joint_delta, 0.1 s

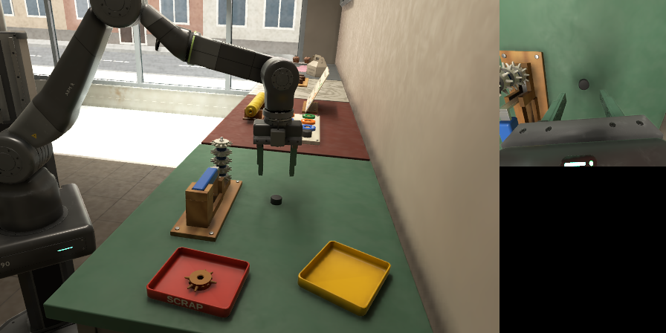R joints -64 45 59 1 74 -81, 388 527 939, 1 4 -100, 58 82 4, 64. Torso joints 377. Base. Camera 1022 42 1277, -78 50 -38, 53 85 4

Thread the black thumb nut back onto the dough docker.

R500526494496497419500
